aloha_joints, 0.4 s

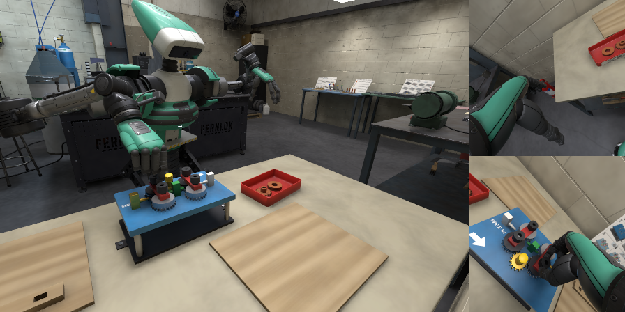R joints 134 108 -112 131 71 -75 32, 410 -399 136, 0 0 -100, 99 -13 0, 9, tips 15 31 124, 15 63 125, 6 45 63, -10 42 56, -22 42 51. L joints 90 77 -44 139 85 -97 57, 378 228 252, 1 0 -100, -100 0 -1, 96, tips 15 12 123, 21 -106 124, 4 -106 125, -13 -107 122, -28 -104 102. Torso joints 228. Base. Camera 821 -708 383, -49 79 -36, 84 54 3
[1.574, 1.350, -0.775, 2.423, 1.479, -1.698, 1.001, 1.00, 0.015, 0.012, 0.123, 0.021, -0.106, 0.124, 0.004, -0.106, 0.125, -0.013, -0.107, 0.122, -0.028, -0.104, 0.102, 2.337, 1.879, -1.951, 2.279, 1.239, -1.302, 0.560, 0.09, 0.015, 0.031, 0.124, 0.015, 0.063, 0.125, 0.006, 0.045, 0.063, -0.010, 0.042, 0.056, -0.022, 0.042, 0.051, 0.228, 0.000, 0.000, 0.000]

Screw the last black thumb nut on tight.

[1.572, 1.352, -0.776, 2.424, 1.477, -1.696, 1.001, 1.00, 0.015, 0.012, 0.123, 0.021, -0.106, 0.124, 0.004, -0.106, 0.125, -0.013, -0.107, 0.122, -0.028, -0.104, 0.102, 2.249, 1.575, -1.949, 2.293, 1.029, -1.763, 1.627, 0.00, 0.017, 0.049, 0.117, 0.018, 0.045, 0.118, 0.006, 0.045, 0.063, -0.010, 0.042, 0.057, -0.022, 0.042, 0.051, 0.229, 0.000, 0.000, 0.000]
